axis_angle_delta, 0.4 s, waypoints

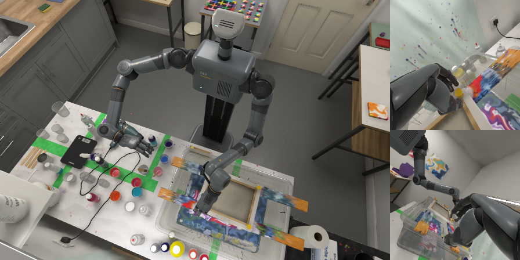R 540 -203 366, 0 63 -77, 1 77 63, 55, tips 17 11 124, 27 82 125, 6 83 125, -16 82 121. L 662 158 272, 8 -8 -99, -99 10 -9, 29, tips 16 -24 123, 26 -74 125, 6 -67 123, -13 -41 61. Base. Camera 804 178 1365, -42 -18 -89, -41 91 1

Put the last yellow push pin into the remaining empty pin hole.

right position: -0.1 0.0 0.0; thumb: 0.0 -0.1 0.0; index: 0.0 0.0 0.0; middle: 0.0 0.0 0.0
left position: -13.6 -7.3 2.6; rotation: 0.33 0.42 0.85 3.3; gripper: 3.8; thumb: 0.1 0.5 0.1; index: 0.0 0.0 0.0; middle: 0.0 -0.8 0.1; ring: 0.0 0.1 0.5
base: 0.0 0.0 0.0
